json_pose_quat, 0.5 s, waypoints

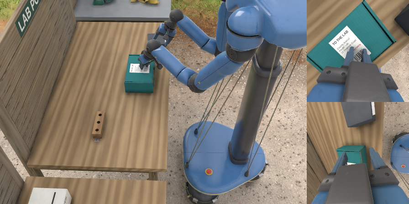R 403 -345 165, 41 -16 -90, -91 -2 -41, 70. L 494 -211 95, 29 -34 -90, -79 -61 -2, 26. Base. Camera 355 1189 1346, 4 -67 -75, -100 -4 -2
{"right": {"position": [0.403, -0.345, 0.165], "rotation": [0.090, -0.685, 0.693, -0.206], "gripper": 0.070}, "left": {"position": [0.494, -0.211, 0.095], "rotation": [0.090, 0.872, -0.434, 0.209], "gripper": 0.026}, "base": [0.000, 0.000, 0.000]}

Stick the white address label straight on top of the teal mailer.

{"right": {"rotation": [0.090, -0.685, 0.693, -0.205]}, "left": {"position": [0.501, -0.189, 0.144], "rotation": [0.112, 0.859, -0.438, 0.241], "gripper": 0.066}, "base": [0.000, 0.000, -0.001]}
